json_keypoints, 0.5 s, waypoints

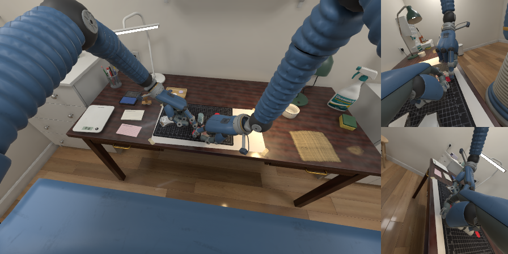R 593 -35 15, 13 4 -99, 43 90 9, 0, tips 56 124 151, 50 175 193, 9 64 103, -19 60 95. L 666 165 20, -26 -12 -96, -13 99 -9, 0, tips 56 -124 151, 50 -176 193, 9 -65 103, -18 -60 95. Camera 100 13 704, 64 9 -76, 15 -99 0
{"right": {"points": [577.9, -40.1, 133.9, 589.0, -44.1, 14.1, 597.5, -26.1, 15.9], "thumb": [55.6, 123.9, 150.9], "index": [50.1, 175.4, 193.4], "middle": [9.3, 64.2, 103.1], "ring": [-18.5, 59.9, 94.8]}, "left": {"points": [697.9, 179.5, 135.4, 665.1, 174.9, 19.6, 667.8, 155.2, 21.3], "thumb": [56.0, -123.7, 151.3], "index": [50.4, -176.2, 193.1], "middle": [9.3, -64.6, 103.1], "ring": [-17.9, -60.1, 95.2]}}

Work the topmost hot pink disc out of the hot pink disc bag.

{"right": {"points": [581.5, -42.6, 131.5, 592.4, -46.5, 11.7, 601.0, -28.6, 13.5], "thumb": [55.5, 123.9, 150.8], "index": [49.8, 176.0, 193.6], "middle": [9.3, 64.2, 103.2], "ring": [-18.5, 60.0, 94.7]}, "left": {"points": [698.2, 180.0, 134.5, 665.4, 175.5, 18.7, 668.1, 155.8, 20.5], "thumb": [56.0, -123.9, 151.1], "index": [50.2, -175.9, 193.2], "middle": [9.4, -64.6, 103.0], "ring": [-17.9, -60.2, 95.0]}}
